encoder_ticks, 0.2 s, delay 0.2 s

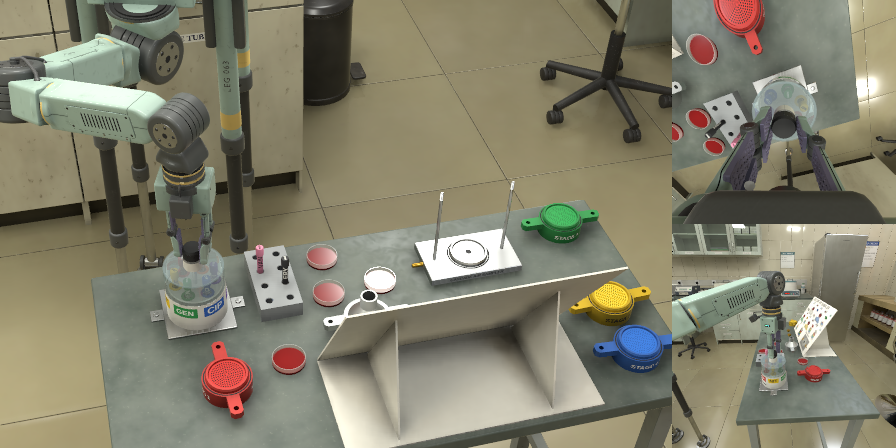R joints 31 107 -77 90 -72 102 -114, 721 155 151, 0 1 -100, -4 -100 -1, 31. Torso joints 576. Camera 1940 405 1317, -74 -1 -67, -4 100 2
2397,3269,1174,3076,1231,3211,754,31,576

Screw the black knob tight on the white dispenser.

2410,3331,1116,3077,1290,3152,1335,27,575
